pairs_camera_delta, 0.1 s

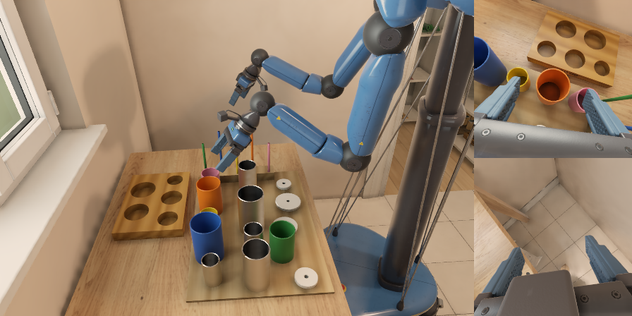R 4 -273 1605, -41 65 64, 47 -45 76, 94. L -59 1 1113, -60 73 32, -20 -53 82, 94. Base. Camera 1587, -5 -83 -55

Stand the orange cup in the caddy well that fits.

R: position x=+0 y=+0 z=+0 | L: position x=-20 y=+24 z=+15 rotation rx=-0.4 ry=-2.1 rz=+2.3 | base forward=+0 left=+0 turn_left=+0.0
